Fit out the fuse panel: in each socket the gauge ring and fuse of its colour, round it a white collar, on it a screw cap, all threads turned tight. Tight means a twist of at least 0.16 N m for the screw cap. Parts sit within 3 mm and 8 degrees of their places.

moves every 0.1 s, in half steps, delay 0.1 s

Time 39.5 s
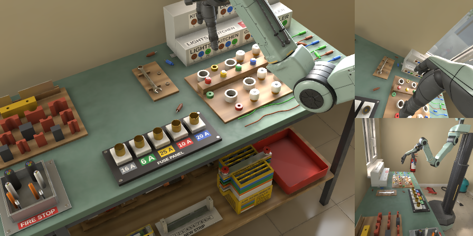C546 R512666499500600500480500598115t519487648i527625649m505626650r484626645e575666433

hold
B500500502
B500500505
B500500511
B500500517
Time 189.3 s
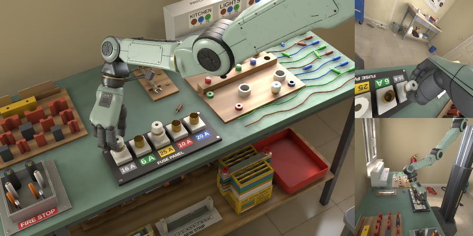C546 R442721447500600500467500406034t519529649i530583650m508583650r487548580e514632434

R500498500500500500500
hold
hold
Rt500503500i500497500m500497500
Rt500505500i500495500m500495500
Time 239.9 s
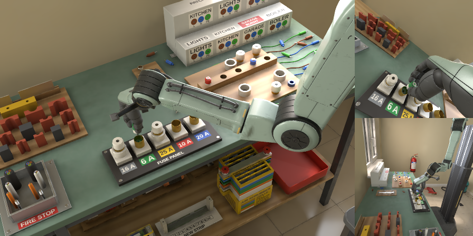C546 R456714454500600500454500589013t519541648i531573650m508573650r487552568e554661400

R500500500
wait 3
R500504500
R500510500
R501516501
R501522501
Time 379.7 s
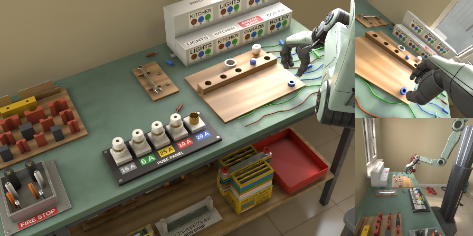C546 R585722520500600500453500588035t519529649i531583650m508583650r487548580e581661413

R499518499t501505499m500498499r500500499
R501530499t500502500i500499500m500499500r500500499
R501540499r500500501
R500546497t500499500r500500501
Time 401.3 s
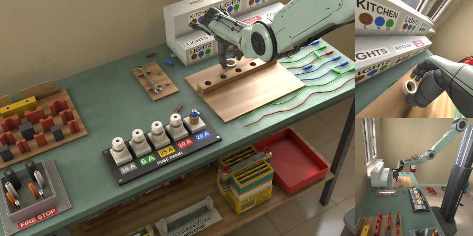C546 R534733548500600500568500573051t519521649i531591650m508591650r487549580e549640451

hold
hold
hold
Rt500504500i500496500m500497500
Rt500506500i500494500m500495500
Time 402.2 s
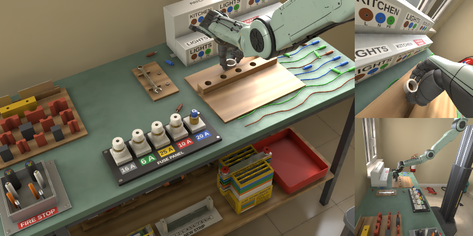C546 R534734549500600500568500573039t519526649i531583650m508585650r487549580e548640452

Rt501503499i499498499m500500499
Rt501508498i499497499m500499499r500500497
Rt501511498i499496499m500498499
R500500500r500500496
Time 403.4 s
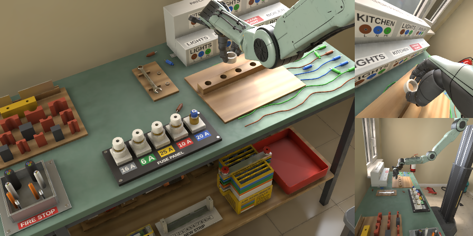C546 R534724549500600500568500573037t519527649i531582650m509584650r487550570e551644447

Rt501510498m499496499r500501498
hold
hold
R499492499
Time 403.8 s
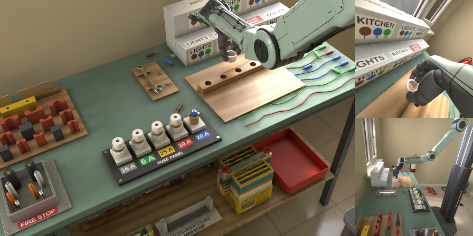C546 R534724548500600500568500573036t519528649i531582650m508584650r487551567e551644447

R497482497500498500500
R493464488500492500500
R488446475500488500500
R482440461500482500500
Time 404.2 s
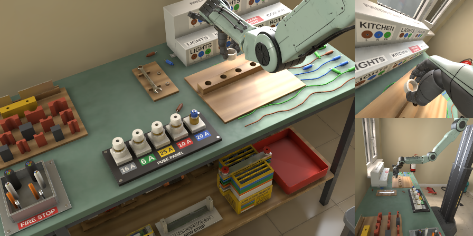C546 R533718547500600500565500576036t519528649i531582650m508584650r487551567e552648442

R476446450500476500500
R471452443499472499500
R462462429499464499500
R452476411499456501500
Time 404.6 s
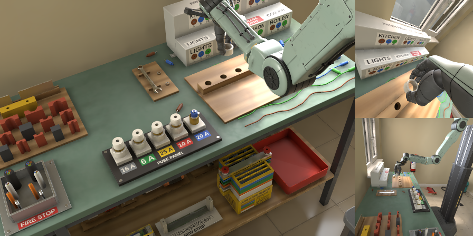C546 R528706535500600500550500587036t519528649i531582650m508584650r487551567e556655428

R444488393499448501500
R441494385500444500500
R439500383499442499500
R439502383497442500500
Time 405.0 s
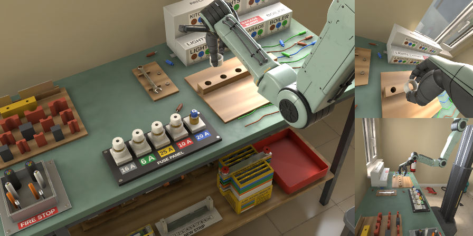C546 R516703511501600501512499599036t519528649i531582650m508584650r487551567e564662408

R441502387497444503500
R441502390497446503500
R449508406499452501500
R459516424499460501500
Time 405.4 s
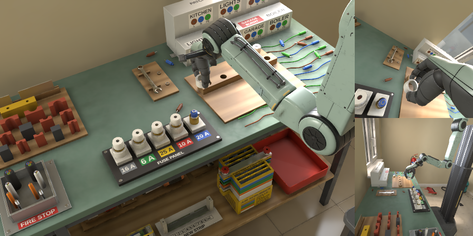C546 R504703487500600501471499596036t519528649i531582650m508584650r487551567e573664394

R473532447497472500500
R483550471497486500500
R491550486499494501500t502509499
R497532494
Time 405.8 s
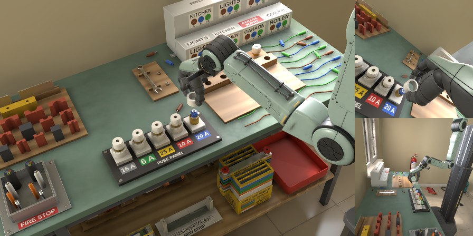C546 R499712476501600500455500589036t519528649i531582650m508584650r487551567e576664391

R501516499
R500506500499500501500
hold
hold
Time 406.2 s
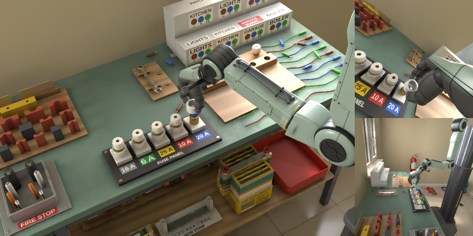C546 R498715476500600500454500589036t519527649i531582650m508584650r487551567e577664391

hold
R501504501
R501512501
R501522501
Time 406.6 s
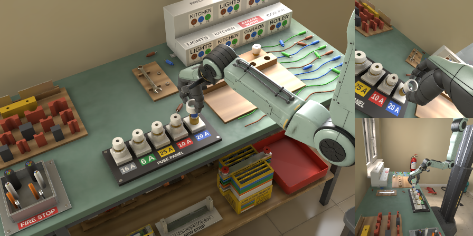C546 R498716476500600500454500589036t519527649i531582650m508584650r487551567e577664391

R500528500
R500534500
R500534500
R500534500
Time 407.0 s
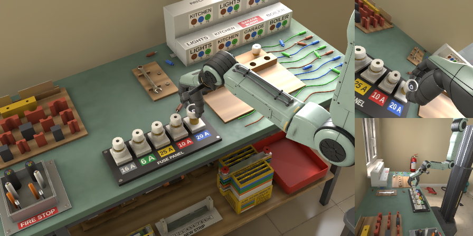C546 R499722476500600499454501589036t519527649i531582650m508584650r487551567e577664391

R500532500
R500524500
R500514500
R500506500
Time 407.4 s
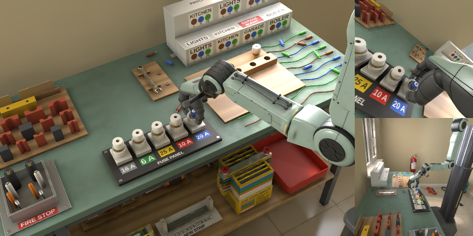C546 R498728476500600500454500589036t519527649i531582650m508584650r487551567e577664391

R500502500
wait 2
Rt501508498i499496499m500497499
Rt500503500i500498500m500499500
Rt500499500i500501500m500501500
hold
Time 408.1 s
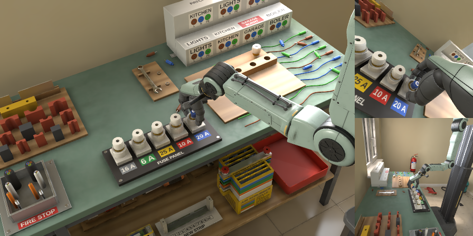C546 R499729476500600500454500589038t519527649i531583650m508584650r487551567e577664391

Rt500499500i500501500m500501500
R500498500500502500500i500501500m500501500
R500492500500500500500t500497500i500503500m500503500
R500482500t500496500i500506500m500505500r500499503
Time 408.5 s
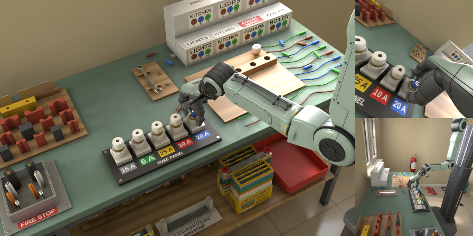C546 R498729476500600500455500589041t519525649i531584650m508586650r487551567e577664391

R503462500m500504500r500498507
R503440503t500499500i499503500m500502500r500498509
R509426514
R521424528500502500500r500499505
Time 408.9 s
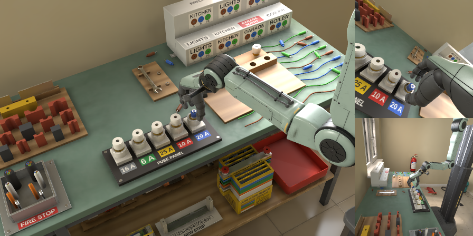C546 R499718477500600500454500589049t519522649i531590650m508590650r487549575e577664391

R536438550500506500500
R549458571499508499500r500500502
R561478587499508499500
R571494599500510500500r500500501
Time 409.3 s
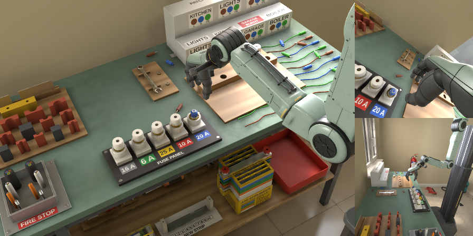C546 R508706490500600499458500591049t519522649i531590650m508590650r487548579e573663396

R574500605501510499500
R576500606501510499500
R577500608501512499500
R579502606501512499500
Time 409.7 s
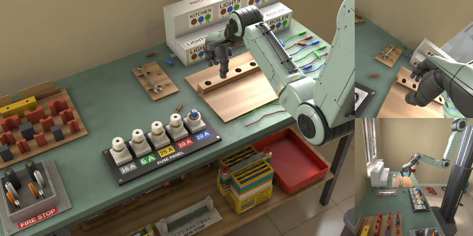C546 R524706513499600499465501594049t519522649i530590650m508590650r487548580e569662410

R576500606501510499500
R576500606501510499500
R577500608501512499500
R576502606503512500500
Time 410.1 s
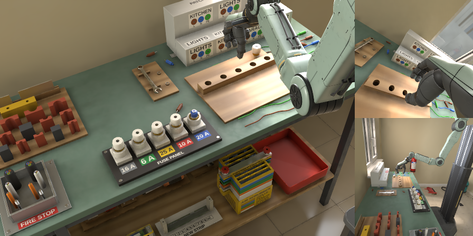C546 R541706537500600498473501596049t519522649i530590650m508590650r487548580e569657429

R571506602503510500500
R567512595503510497500
R555528579503508497500
R540546559501506499500
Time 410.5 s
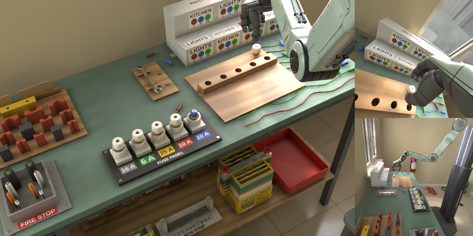C546 R556708559500600499480501598049t519522649i530590650m508590650r487548580e572647447

R525554537
R513554521503502500500
R504544507
R499524501
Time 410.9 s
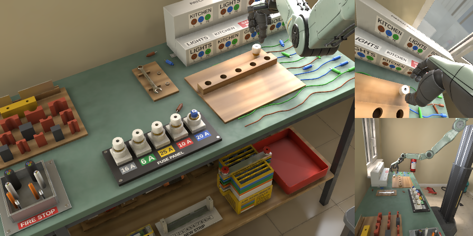C546 R561719567499600499483501598049t519522649i530590650m508590650r487548580e574642455

R496512499
hold
hold
hold
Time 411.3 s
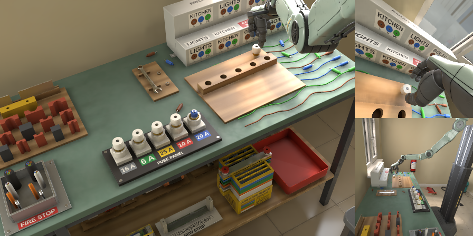C546 R561722567500600500483500598049t519522649i530590650m508590650r487548580e573642455

hold
R500506500t501504500i500496500m500497500
R500512500t501503500i500498500m500499500
R499520499t501507499i500496499m500497499r500500498
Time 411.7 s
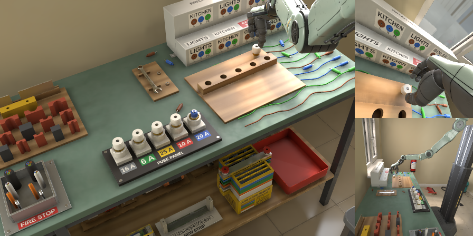C546 R561723567500600499483500598044t519525649i530588650m508588650r487548580e573641456

R499528499t500502500i500498500m500498500r500501500
R499534499t500503500i500498500m500499500r500501500
R500532500t500505499i500496500m500498500r500500498
R500524500t500499500i501500500r500499500
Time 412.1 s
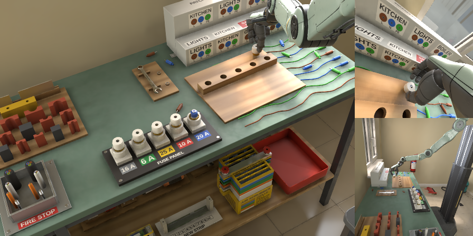C546 R561730567500600499483501598037t520529649i530584650m508586650r487549579e573639459

R500514500i500501500
hold
hold
hold
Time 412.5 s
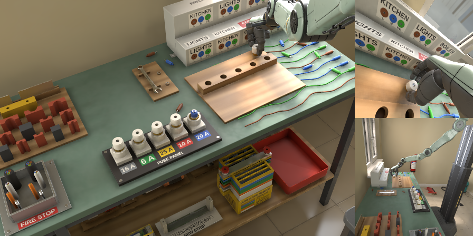C546 R561732567500600500483500598039t520527649i530585650m508585649r487548579e573637461

hold
Rt500502500i500498500
Rt500506500i500495500m500496501
Ri500495500
R500500500t500505500i500494500m500495500
Rt500505500i500494500m500494500
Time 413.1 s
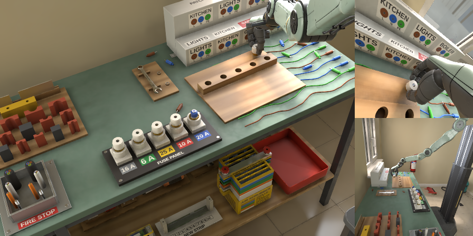C546 R561732567500600500483500598030t520532649i530581650m508582650r487548579e573637461

Rt499500500i500499500m500494500
Rt500501499i500498499m500499499
Rt501508498i500496499m500498498r500501499
Rt501514497i499493499m500496498r500500497
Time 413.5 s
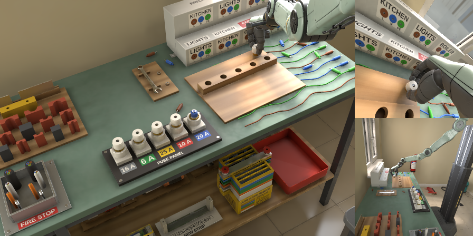C546 R561732567500600500483500598028t519532649i531578650m508578650r487548579e573637461

Rt501515496i499493498m500495498r500500496
R500498500i499492498m500494498
R500492500t501514497m500493498r500500497
R500482500t501514497r500500497
